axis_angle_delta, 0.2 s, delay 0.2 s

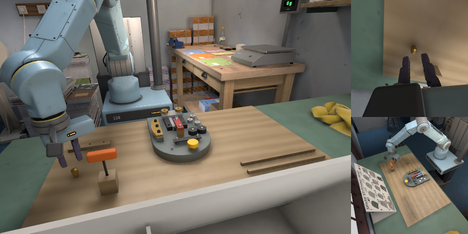R 607 -131 68, 0 0 -100, -50 87 0, 23. Camera 1021 46 349, -88 19 -44, 23 97 -4

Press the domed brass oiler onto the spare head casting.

position: 0.0 0.1 -2.1; rotation: -0.27 -0.24 -0.93 0.1
